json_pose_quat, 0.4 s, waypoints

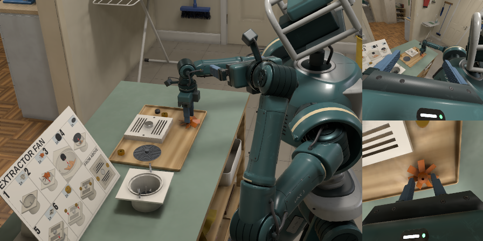R 365 -487 39, -1 0 -100, -32 -95 0, 42. L 254 148 561, 26 -93 -27, -96 -27 0, 110. Base. Camera 388 1225 1091, 0 -85 -53, -100 3 -5
{"right": {"position": [0.365, -0.487, 0.039], "rotation": [0.001, 0.987, -0.162, -0.006], "gripper": 0.042}, "left": {"position": [0.254, 0.148, 0.561], "rotation": [0.365, 0.634, -0.483, 0.480], "gripper": 0.110}, "base": [0.000, 0.000, 0.000]}

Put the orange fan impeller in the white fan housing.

{"right": {"position": [0.365, -0.487, 0.032], "rotation": [0.002, 0.987, -0.163, -0.005]}, "left": {"position": [0.254, 0.148, 0.560]}, "base": [0.000, 0.000, 0.001]}
